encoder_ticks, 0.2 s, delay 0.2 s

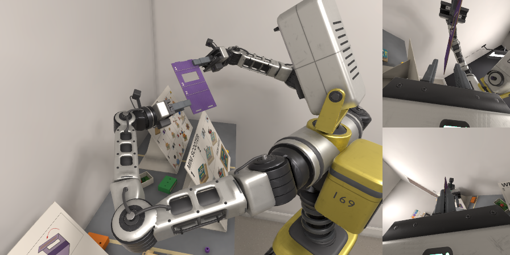R joints 101 28 -82 75 -10 44 153, 513 58 492, -1 100 0, 76 0 -65, 1. L joints 59 67 -45 100 -17 65 -31, 423 179 388, 0 -100 0, -76 0 65, 40. Torso joints 457. Base. Camera -128 605 710, 66 -56 -50, -63 -77 3
3200,2367,1111,2902,1936,2549,3784,1,2714,2815,1536,3183,1851,2784,1697,40,457,0,0,2048

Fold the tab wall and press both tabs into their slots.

3200,2367,1111,2902,1937,2549,3784,1,2725,2793,1526,3208,1830,2744,1719,30,457,0,0,2048
